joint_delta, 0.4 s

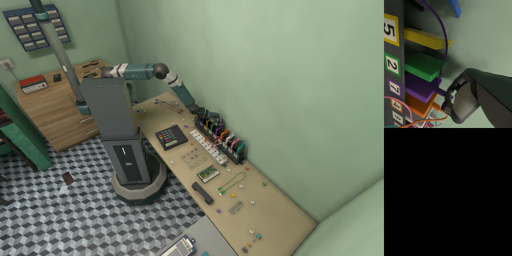R joints 101 74 76 -37 -74, -109 -736 192, -69 -56 -46, 63 -77 -2, 0, tips 17 42 105, 19 50 107, 7 45 63. Torso joints 806. Base. Camera -1115 -422 1249, 68 -7 -73, -8 -100 1

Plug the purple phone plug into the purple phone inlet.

R504507482548528501t504521485i505479482m500500500 T499 B500500500
